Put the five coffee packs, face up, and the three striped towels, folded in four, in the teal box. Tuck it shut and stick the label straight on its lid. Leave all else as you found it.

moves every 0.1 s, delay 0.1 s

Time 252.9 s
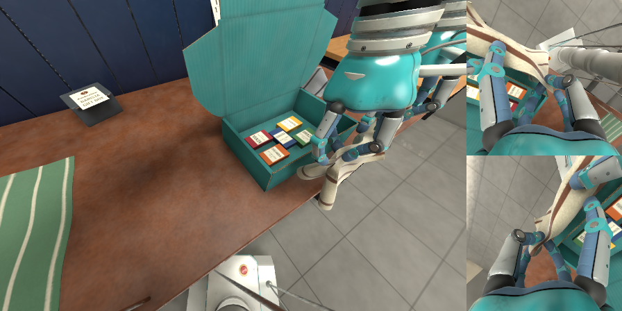C552 R574550306513597479466524591001t500492620i576500621m500506619r467500623e623482275 L541548286513597479534476409000t500510623i575500622m500497619r467500623e462489288 E500552

R489504517505500504500 L489505517506500503500
R488502518506500504500 L488502518506500503500
R488501519507500504500 L488501518506500504500
R488502518507500504500 L488502518506500504500
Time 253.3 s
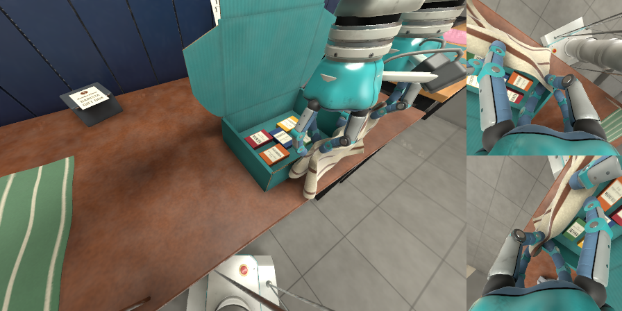C552 R569552315508599488465514592001t500492620i576500621m500506619r467500623e620483277 L536550294508599488535486407000t500510623i575500622m500497619r467500623e461487289 E500552

R488504518506500503500 L488504518506500504500
R488506518506500503500 L488506518506500504500
R488507517506500504500 L489508517506500504500
R490508516506500504500 L489508516506500504500
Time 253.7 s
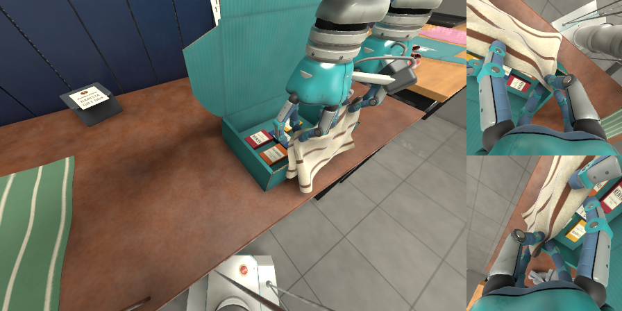C552 R563555323502600496464504593001t500492620i576500621m500506619r467500623e617486279 L531554303502600497536496407000t500510622i575500622m500496619r467500623e460486290 E500552

R491507514506500504500 L491507513506500503500
R492506511505500503500 L492507511505500502500
R494505508503500502500 L494506508503500502500
R496504506502500501500 L496504506502500502500
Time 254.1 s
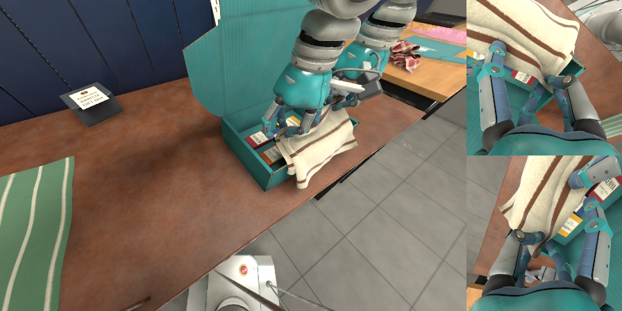C552 R560559329498600503464497593001t500492620i576500621m500506619r467500623e614489280 L527557309498600503536504407000t500510622i575500622m500496619r467500623e460487290 E500552

R498501503502500501500 L498501502
hold
hold
hold
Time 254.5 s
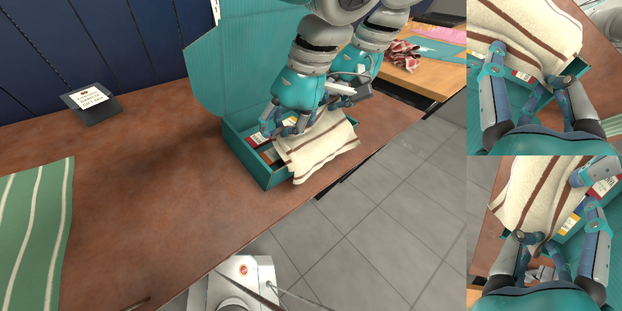C552 R559559330497600505464495593001t500492620i576500621m500506620r467500623e614489280 L527558309497600504535505407000t500510622i575500622m500496619r467500623e460487290 E500552

hold
hold
hold
hold
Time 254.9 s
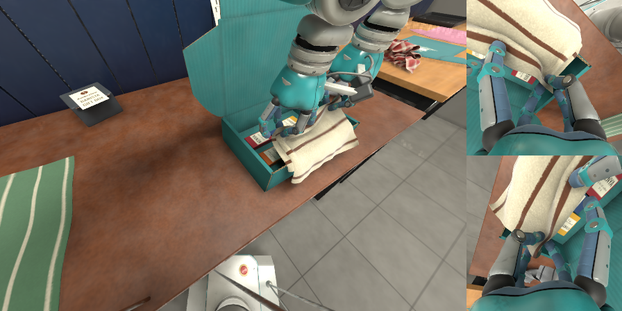C552 R559559330497600505464495593001t500492620i576500621m500506619r467500623e614489280 L527558309497600504535505407000t500510622i575500622m500496619r467500623e460487290 E500552

hold
hold
hold
hold
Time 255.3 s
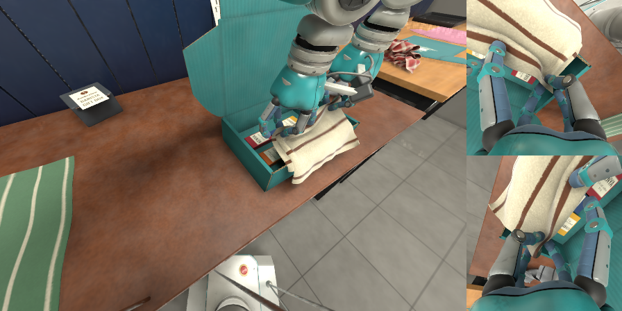C552 R559559330497600505464495593001t500492620i576500621m500506619r467500623e614489280 L527558309497600504535505407000t500510622i575500622m500496619r467500623e460487290 E500552

R500499499 L500499500
R499501501 L499501502501500500500
R497503504 L497504503
R495506506501500500500 L495506506501500501500
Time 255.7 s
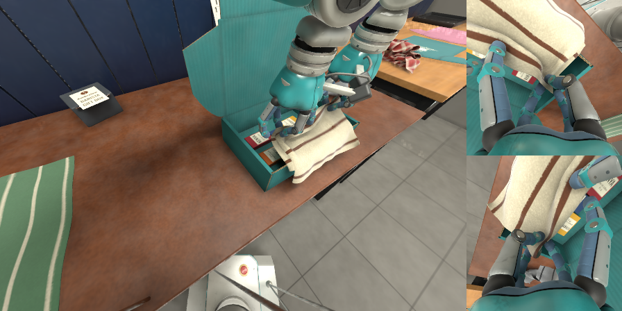C552 R559561331497600504464495593001t500492620i576500621m500506620r467500623e613490281 L526559310497600505536506407000t500510622i575500622m500496619r467500623e459487290 E500552

R494507509502500501500 L494507508502500501500
R493509511502500502500 L494509510502500501500
R493510512503500502500 L492510512502500502500
R492510512504500502500 L491511512503500502500
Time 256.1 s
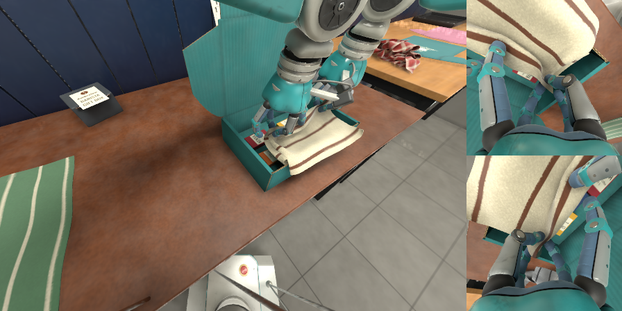C552 R556565336495600508464491593001t500492620i576500621m500506619r467500623e609493282 L523563315495600508535509407000t500510622i575500622m500496619r467500623e460489289 E500552

R492510512504500502500 L492510512504500502500
R491509513504500502500 L492509512504500502500
R491508514504500502500 L491509513504500502500
R491508514504500503500 L491509514505500503500
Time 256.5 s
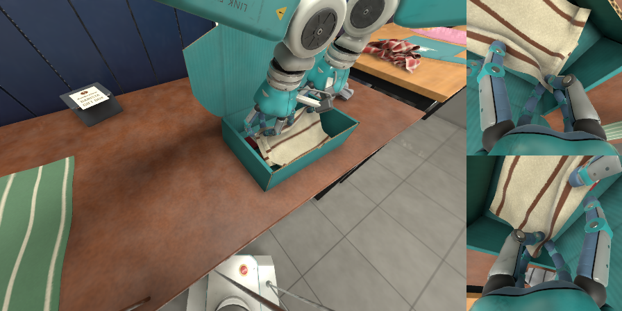C552 R552570342492599513465485592001t500492620i576500621m500507620r467500623e604496283 L519568321492599513535515408000t500510622i575500622m500496619r467500623e460491288 E500552

R491508513505500503500 L491508513505500503500
R492506511505500503500 L492506511505500503500
R493504510505500503500 L493505510504500502500
R495503508504500502500 L495504507503500502500
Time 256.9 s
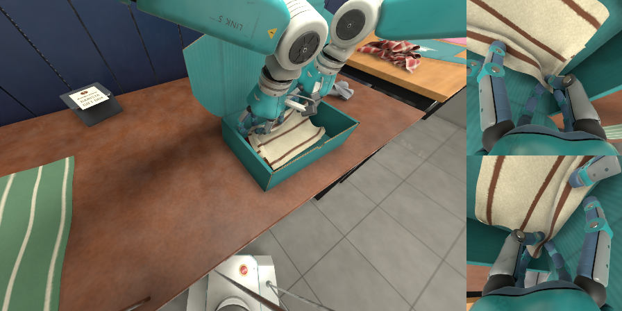C552 R548573348487597520466477591001t500492620i576500621m500507620r467500623e600499284 L516572327488597520534523409000t500510622i575500622m500496619r467500623e462492287 E500552

R496502505503500501500 L496502505503500502500
hold
hold
L500499499
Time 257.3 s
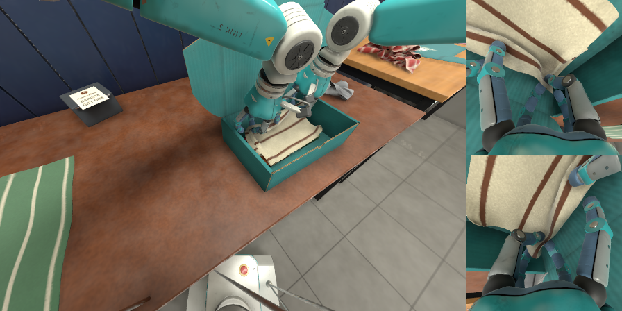C552 R547574349487597522466474591001t500492620i576500621m500507620r467500623e599500284 L515573329486597522534526410000t500510622i575500622m500496619r467500623e462492287 E500552

hold
R500499499 Lt500488493m500511494
Lt500505499m500496500
hold
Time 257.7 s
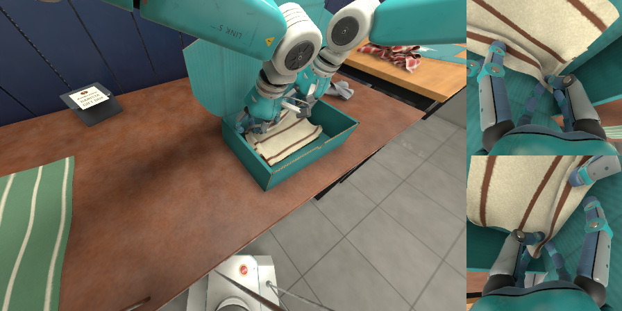C552 R547575349487597522466474591001t500492620i576500621m500507620r467500623e599500284 L515573329486597522534526410002t500511622i575500622m500496619r467500623e462493287 E500552

Lt500505499m500496501
Lt500508500m500494502
Lt500509501m500494502
Lt500510501m500494501
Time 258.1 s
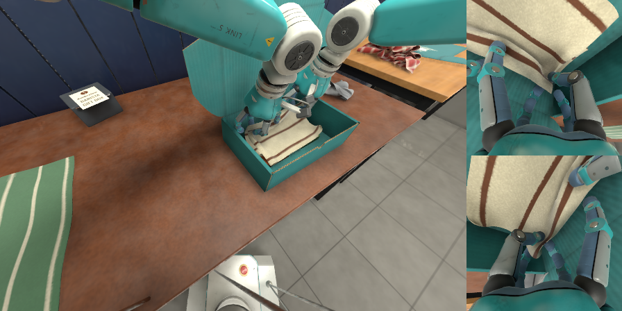C552 R547575349487597522466474591001t500492620i576500621m500507620r467500623e599500284 L515573329486597522534526410017t500520622i575500622m500490620r467500623e462493287 E500552

Lt500510501m500494501
Lm500493502
Lm500493502
Lm500494501
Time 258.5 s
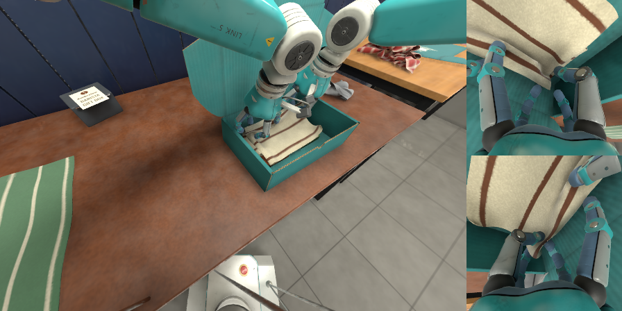C552 R547575349487597522466474591001t500492620i576500621m500507620r467500623e599500284 L515573329486597522534526410034t500530623i575500622m500483622r467500623e462493287 E500552

Lm500496501
hold
Rt500506497m500489495
Rt500492501m500505501
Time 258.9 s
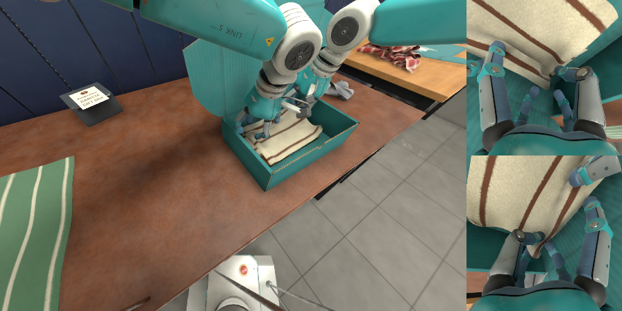C552 R547575349487597522466474591001t500492620i576500621m500507620r467500623e599500284 L515573329486597522534526410038t500530623i575500622m500479623r467500623e462493287 E500552

hold
Rt500492501
Rt500490502m500506502
Rt500490502m500507502
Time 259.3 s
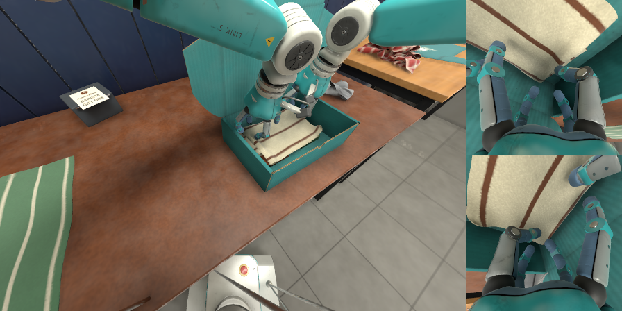C552 R547575349487597522466474591016t500482622i576500621m500512621r467500623e599500284 L515573329486597522534526410038t500530623i575500622m500479623r467500623e462493287 E500552

Rt500490502m500506502
Rt500492501m500506501
Rm500506501
hold
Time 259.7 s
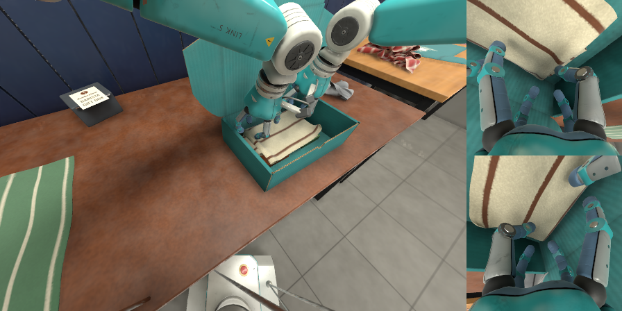C552 R547575349487597522466474591035t500471623i576500621m500519623r467500623e599500284 L515573329486597522534526410038t500530623i575500622m500479623r467500623e462493287 E500552

hold
hold
hold
hold
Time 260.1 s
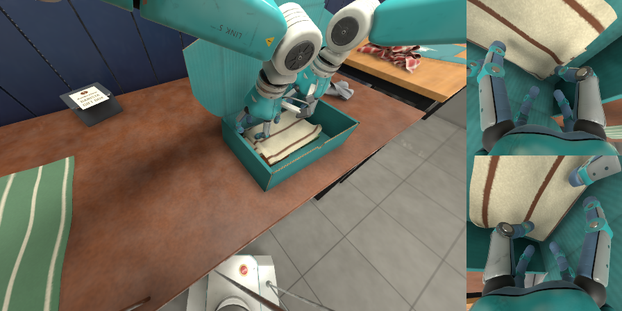C552 R547575349487597522466474591038t500470623i576500621m500522623r467500623e599500284 L515573329486597522534526410038t500530623i575500622m500479623r467500623e462493287 E500552

R501491498499500500500 L501491498
R502482496 L502483496499500499500
R503473494498500499500e511484502 L502474494498500499500
R504468491498500498500e512481503 L503468491498500499500
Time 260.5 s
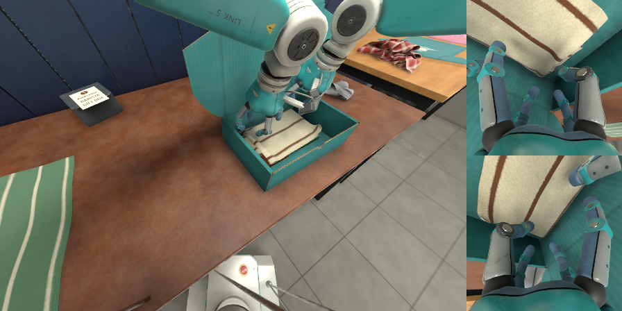C552 R548568348487597520466476591038t500470623i576500621m500522623r467500623e602496284 L515566327487597521534524409038t500530623i575500622m500479623r467500623e460489289 E500552

R506462489497500498500e514479502 L504463488496500498500
R506460485495500497500 L503462484495500497500e484484510
R500466480493502496500 L493468476494502496500
R493475476493504496500 L481477469493504496500
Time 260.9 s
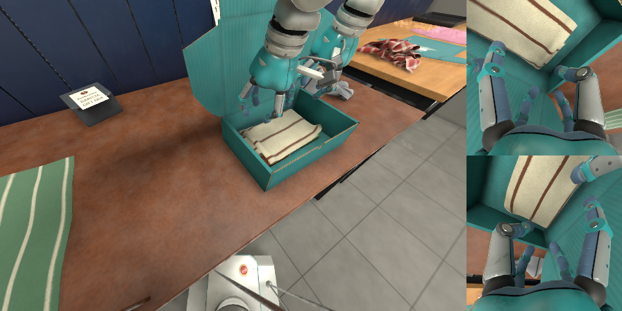C552 R550552342492599514466484593038t500470623i576500621m500522623r467500623e607487285 L515552320492599514534516407038t500530623i575500622m500479623r467500623e451481294 E500552

R486483474493505496500 L474485466493505497500
R483488474494505497500 L471489466494505497500
R482490475494505498500 L469491467494505497500
R480491475495506498500 L467493468494505498500
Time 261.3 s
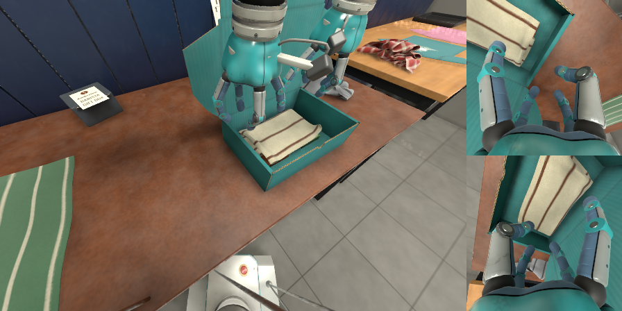C552 R543546331497600505473494596038t500470623i576500621m500522623r467500623e605485287 L503546305498600506527506404038t500530623i575500622m500479623r467500623e433479298 E500552

R478493474496506498500 L466495469495506499500
R477495473496506498500 L465495471497507499500
R475497472498507499500 L463497474498507499500
R472498471499508500500 L460498479499508500500
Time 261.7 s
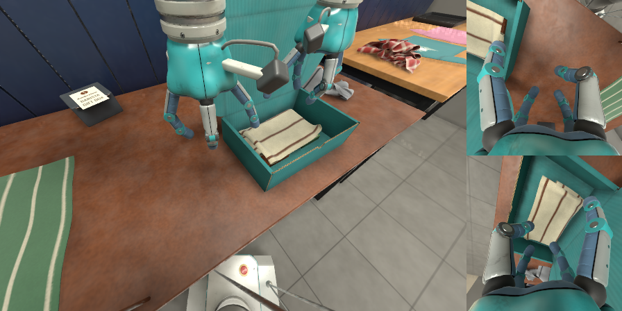C552 R533544319500600500483500598038t500470623i576500621m500522623r467500623e599487289 L487545293500600501517501401038t500530623i575500622m500479623r467500623e416478296 E500552

R472499471499509500500 L458499488499508500500
R473499472500508500500 L457499497499508500500
R474499473500508500500 L456499505499508500500
R474499475500508500500 L456499510500508501500
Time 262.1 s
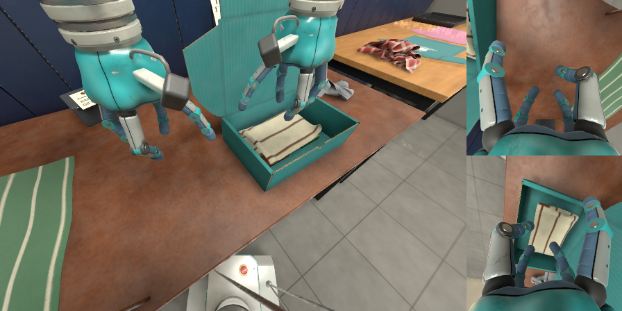C552 R521544307500600500496500600038t500470623i576500621m500522623r467500623e592490291 L468545291501600500505500400038t500530623i575500622m500479623r467500623e397475291 E500552

R475500477500508500500 L457499514500508501500
R477499479500507500500e480504503 L460499517500508500500
R480499482500506500500 L465499517500506500500
R483499486500505500500 L471498515500505500500
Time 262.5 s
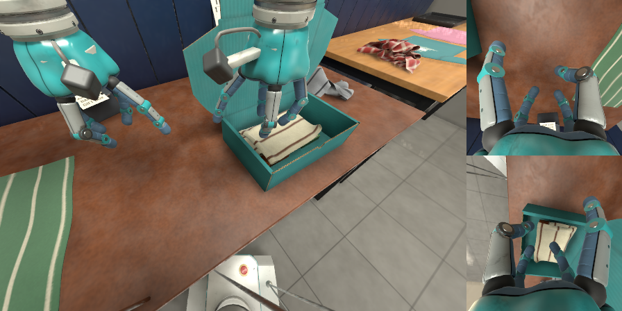C552 R510544298500600500507500600038t500470623i576500621m500522623r467500623e583493292 L451545299500600500493500400038t500530623i575500622m500479623r467500623e383471282 E500552

R487499489500504500500 L479498512500504500500
R491499492500503500500 L485499508500503500500
L492499504
hold
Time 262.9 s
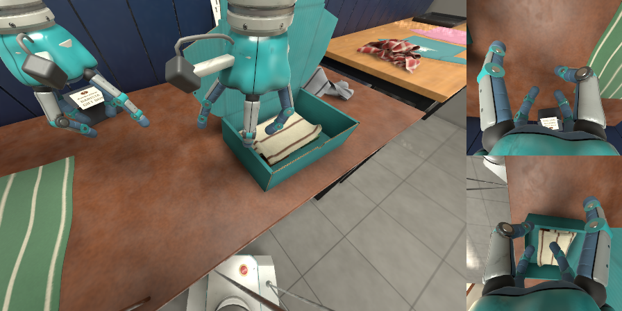C552 R506545295501600500511500599038t500470623i576500621m500522623r467500623e578494292 L443545303500600500489500401038t500530623i575500622m500479623r467500623e378469279 E500552

hold
hold
hold
B497500500
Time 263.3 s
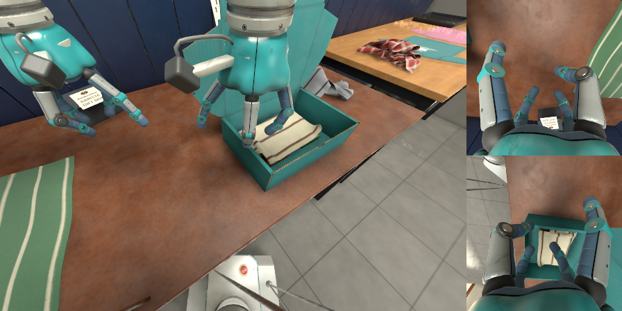C552 R506545295500600500511500599038t500470623i576500621m500522623r467500623e579494292 L443545303500600500489500401038t500530623i575500622m500479623r467500623e378469279 E500552

B487500500
B474500500
B462500500
B452500500
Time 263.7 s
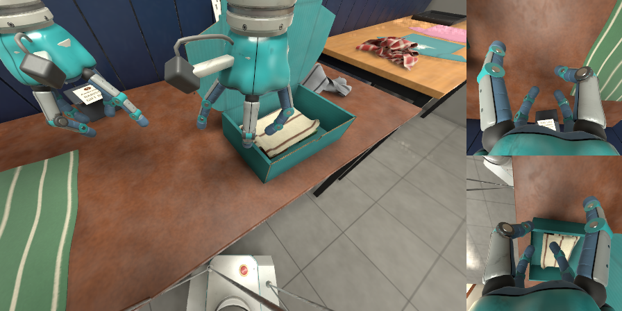C552 R506545295500600500511500599038t500470623i576500621m500522623r467500623e579494292 L444545302500600500489500401038t500530623i575500622m500479623r467500623e378469278 E500552

B445500500
B441500500
B441500500
B446500500
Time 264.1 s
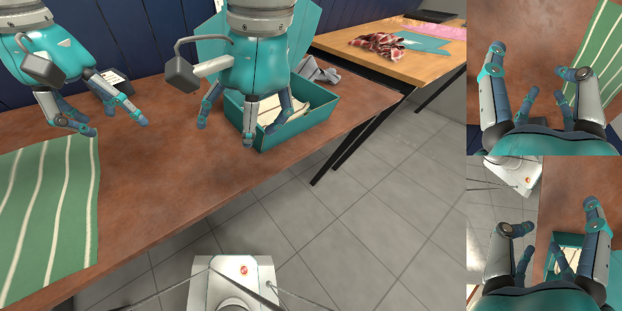C552 R506545295500600500511500599038t500470623i576500621m500522623r467500623e579494292 L444545303500600500489500401038t500530623i575500622m500479623r467500623e378469279 E500552

B454500499
B464500499
B476500499
B490500500
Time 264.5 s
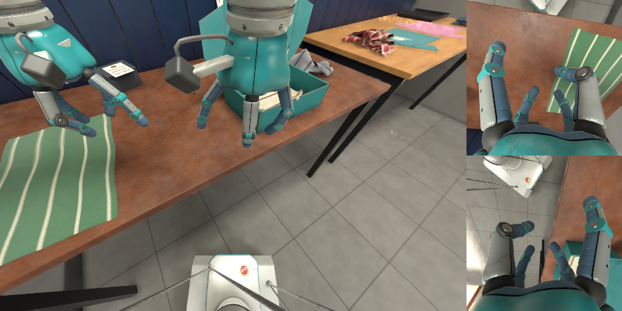C552 R506544295500600500511500599038t500470623i576500621m500522623r467500623e579494293 L444545303500600500489500401038t500530623i575500622m500479623r467500623e378469280 E500552

B498500506
B500500517
B500500531
R498497496 B501501542
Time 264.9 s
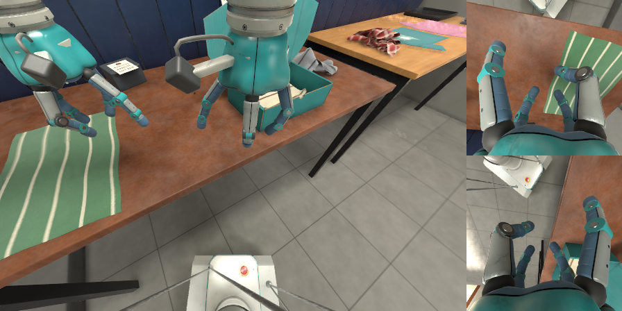C552 R506545295500600500511500599038t500470623i576500621m500522623r467500623e578494292 L444545303500600500489500401038t500530623i575500622m500479623r467500623e378469278 E500552

L499498497 B501503550
B501504559
B501505568
B501507570
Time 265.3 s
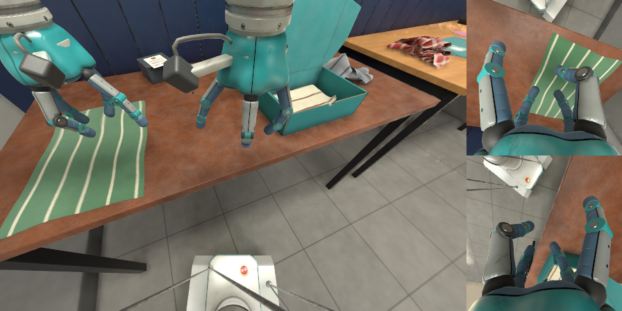C552 R506544295500600500511500599038t500470623i576500621m500522623r467500623e578494292 L443545302500600500489500401038t500530623i575500622m500479623r467500623e378469279 E500552

L499499499 B500510570
B500513572
B500515571
R499499500 B499518565
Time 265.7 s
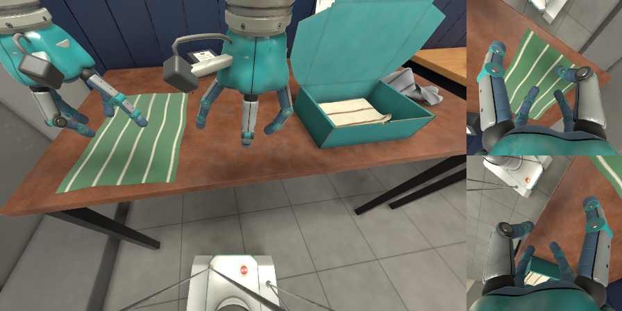C552 R506544295500600500511500599038t500470623i576500621m500522623r467500623e578494292 L443545302500600500489500401038t500530623i575500622m500479623r467500623e378469279 E500552

B497521559
B497524558
B497526555
B497528548
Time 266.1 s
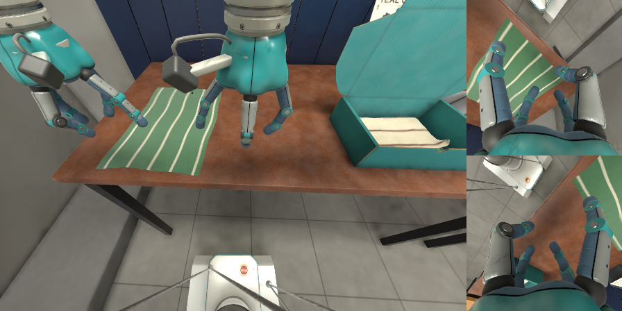C552 R506544295500600500511500599038t500470623i576500621m500522623r467500623e578494292 L443545302500600500489500401038t500530623i575500622m500479623r467500623e378469279 E500552

B498530541
B499531533
R500499499 L500499500 B499533518
B503534510
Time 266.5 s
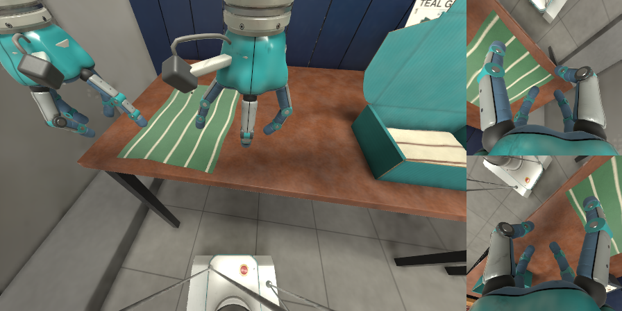C552 R506545295500600500511500599038t500470623i576500621m500522623r467500623e578494292 L443545302500600500489500401038t500530623i575500622m500479623r467500623e378469278 E500552

B515534509
L499499500 B531534491
B545533478
R503501506 B554532477
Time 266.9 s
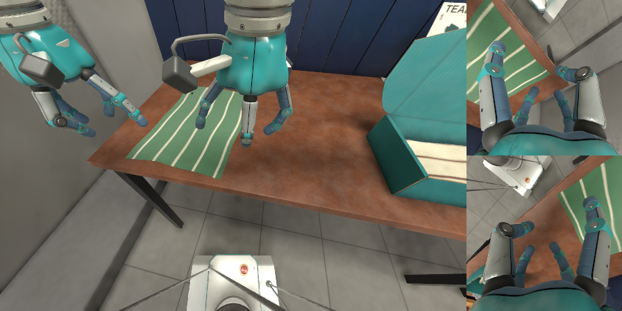C552 R506544295500600500511500599038t500470623i576500622m500522623r467500623e578494293 L443545303500600500489500401038t500530623i575500622m500479623r467500623e378469279 E500552

L501499501 B558531477
B556530477
B550529477
B540529477
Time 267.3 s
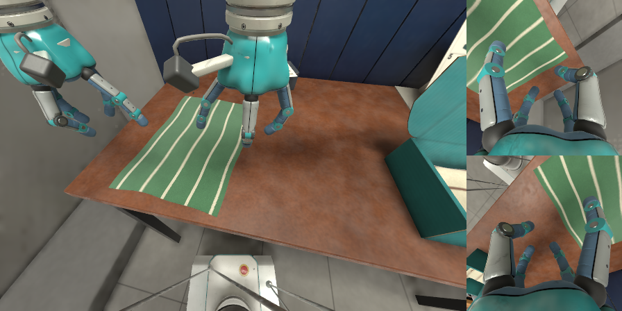C552 R506545295500600500511500599038t500470623i576500622m500522623r467500623e578494292 L443545303500600500489500401038t500530623i575500622m500479623r467500623e378469278 E500552

B526529477
hold
L500497495
hold
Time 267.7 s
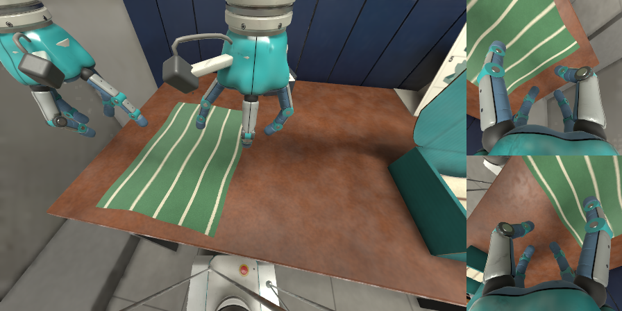C552 R506544295500600500511500599038t500470623i576500622m500522623r467500623e578494293 L443545303500600500489500401038t500530623i575500622m500479623r467500623e378469279 E500552

hold
hold
hold
hold
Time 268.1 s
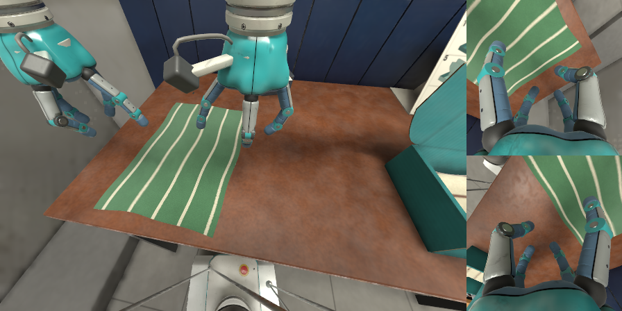C552 R506545295500600500511500599038t500470623i576500622m500522623r467500623e578494292 L443545303500600500489500401038t500530623i575500622m500479623r467500623e378469279 E500552

hold
hold
hold
R499502502500501500500t500506500i521500487r449500494 L500501504500501500500t500495500i521500486r449500494 B500500500
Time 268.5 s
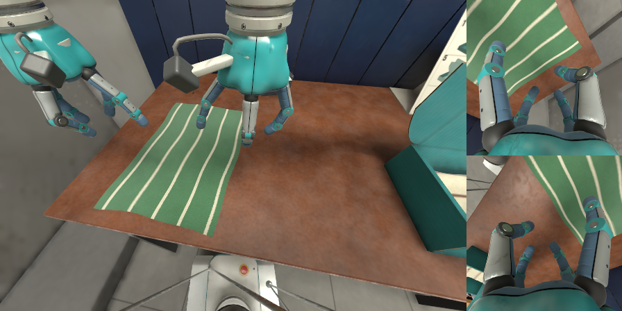C552 R506545295500600500511500599038t500470623i576500622m500522623r467500623e578494292 L443545303500600500489500401038t500530623i575500622m500479623r467500623e378469279 E500552

R497505506500502500500r437500485 L499504509500502500500r437500485
R495508507500502500500t500506500 L498508511500502500500t500495500
R496513513500503500500t500502499m500497499 L500511518500503500500t500495500i507500495
R496517517500504500500t500505498i499500500m500491497r494500496 L501515523500504500500t500498499i502500499m500504498r492500494
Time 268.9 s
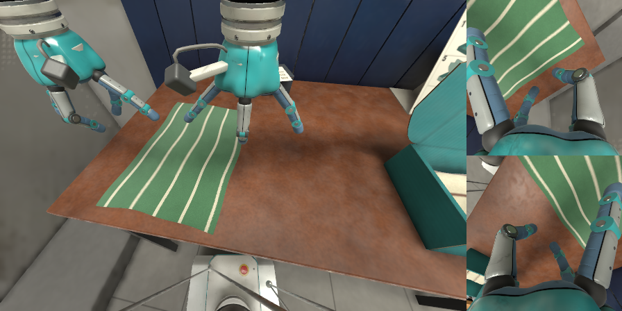C552 R504549299501600499515500599031t500477623i596500609m500521623r407500611e576496292 L443549309500600500485500401032t500524623i596500609m500479623r407500611e381471281 E500552

R494518515501504500500t500502500i501500499m500501500r497500497 L500517522500504500500t500494498i497500503m500510496r501500500
R493519513501504501500i501500499m500503501 L498519519501504500500t500499500i499500500m500499500r499500499
R493521514500503501500t500499501 L496520519501503500500t500500501i500500499
R494524515500503500500 L497522520500502500500i502500498
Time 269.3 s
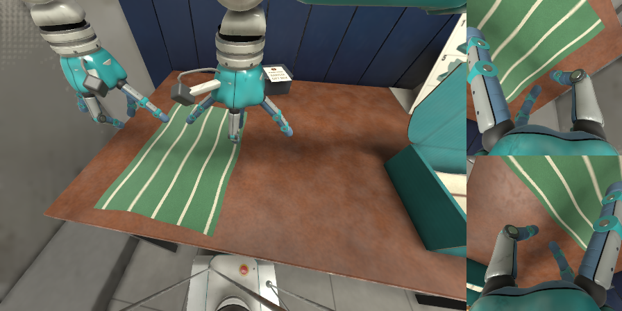C552 R502558306500600499520500598029t500479623i596500609m500521623r405500609e572499291 L443558319500600500480500402027t500521622i594500610m500481622r405500609e385477284 E500552

R495525515501503500500r500500501 L499524518500502500500m500497501
R495525512r499500500 L499525514500502500500i501500500
R496526509 L498525512501502500500
R498527509500501500500 L498527510
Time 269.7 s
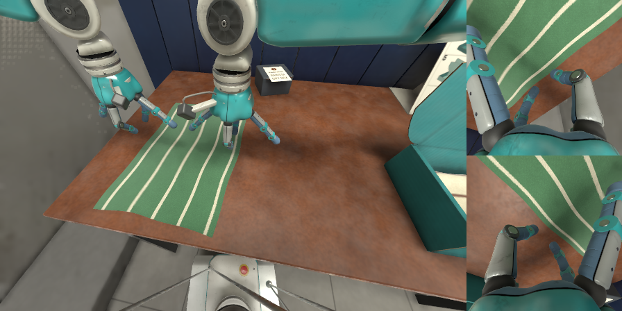C552 R500571312500600500523500597030t500478623i596500609m500521623r403500608e567504288 L442569326500600499477499403030t500522623i597500608m500479623r404500609e391484285 E500552

R498527508 L498527509
R498524506 L499525505
R499519504 L499520503
R500514502 L499515501
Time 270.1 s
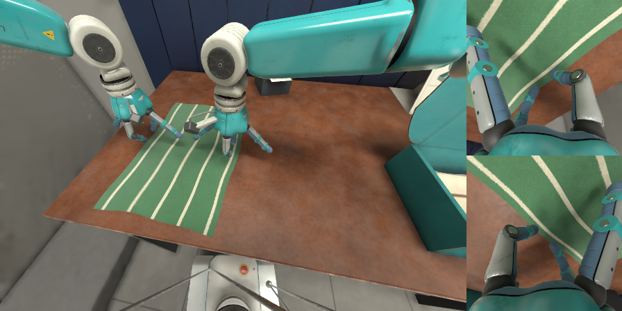C552 R499582314501600499524501597030t500478623i596500609m500521623r403500608e562508285 L441581329500600500476500403030t500522623i596500609m500479623r404500609e395491286 E500552

R500510501 L500510501
R500505500 L500505500
hold
hold
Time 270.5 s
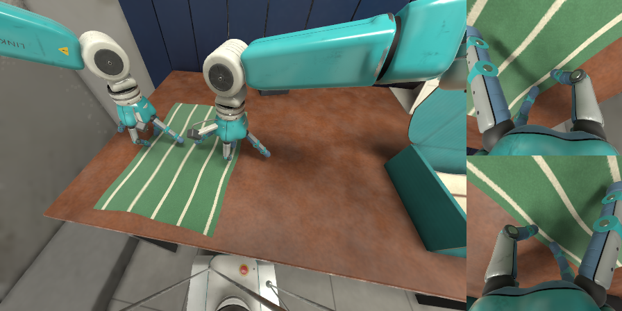C552 R499585315501600499523500597030t500478623i596500609m500521623r403500608e561509284 L441584329500600500476500403030t500522623i596500609m500479623r404500609e397493286 E500552

hold
L500499499
R500500500 L500500499
R500501499 L500501499
R499502499 L500502499
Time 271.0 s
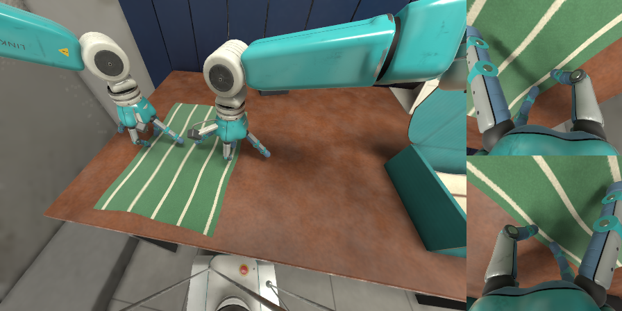C552 R499586315501600499524500597030t500478623i596500609m500521623r403500608e561509284 L441585329500600500476500403030t500522623i596500609m500479623r404500609e397493285 E500552

R500502499 L500502499
R500502499 L500501500
R500502499 L500501500
R500502499 L501501499
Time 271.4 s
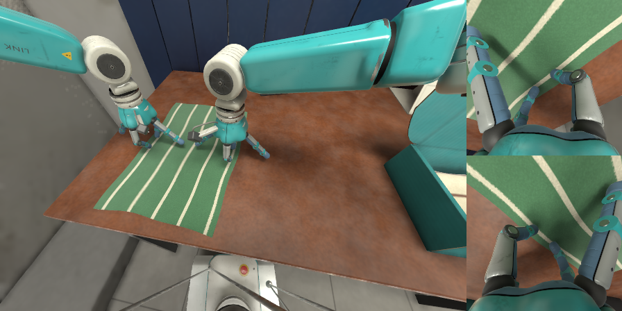C552 R499587315501600499524500597030t500478623i596500609m500521623r403500608e560510284 L441586329500600500476500403030t500522623i596500609m500479623r404500609e397494285 E500552

R500501499 L500501499
R500501499 L500502499
R500502499 L500502499
R500503500 L500502499
